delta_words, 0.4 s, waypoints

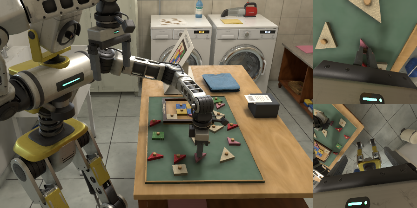R -123 305 770, 0 100 0, -56 0 -83, 110. L 160 704 910, 0 100 0, -9 0 -100, 12. Base. Camera 743, 0 48 88, 100 1 0

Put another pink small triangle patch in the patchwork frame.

R down 1 L left 10 up 40 away 50 tipaway 0 close 12 B500500500
